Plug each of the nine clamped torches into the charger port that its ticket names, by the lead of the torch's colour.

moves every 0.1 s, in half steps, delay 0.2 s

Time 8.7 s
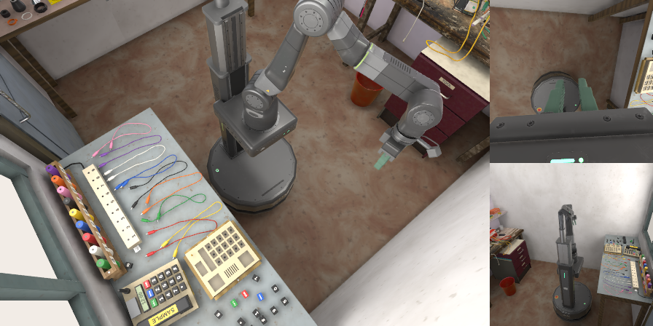C566 R597722341482596478432472432021e543634412

R392512398499494517500
R387512405500494516500
R381512413501494517500
R374512421501494517500
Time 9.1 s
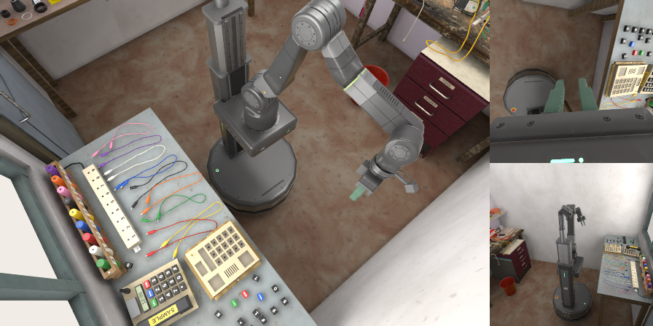C566 R577724321473593476438465430021e542635404

R370512427504494517500
R366510436506496519500
R363512444507496518500
R361512451509494516500
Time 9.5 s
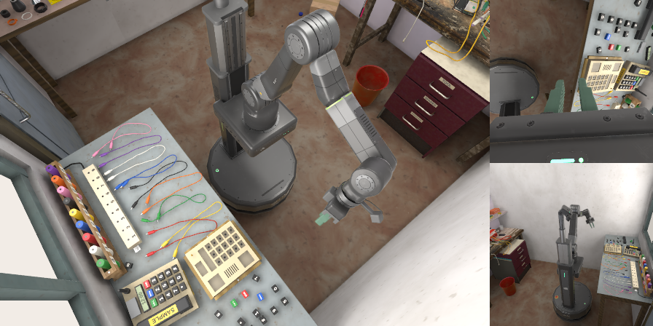C566 R546728302461590479447460425021e536638392

R357510462510494515500
R356510470511494517500
R354512480511494517500
R354512486513496515500
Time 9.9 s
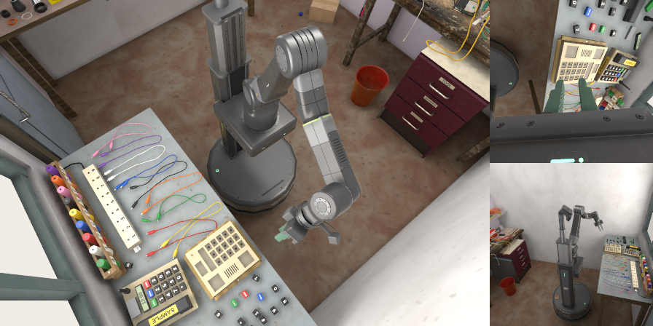C566 R519730294454587484454461421021e530639385

R351510495515496514500
R352510505517494514500
R354512517519494513500
R355512527520496512500
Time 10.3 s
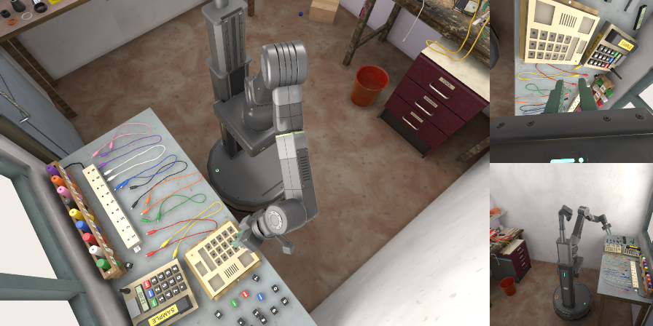C566 R486733291445583491461465415021e521642378

R357512536519496510500
R359512541521496509500
R360512549522496507500
R361512550522496507500
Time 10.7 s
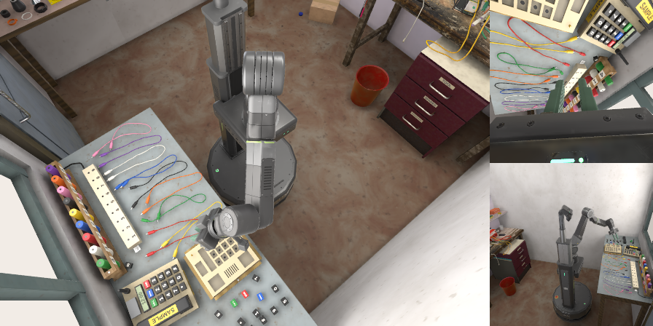C566 R451737298439579504467478408021e506645372

R365512555521496506500
R372512554520496504500
R390508549517498504500
R413506540514498504500
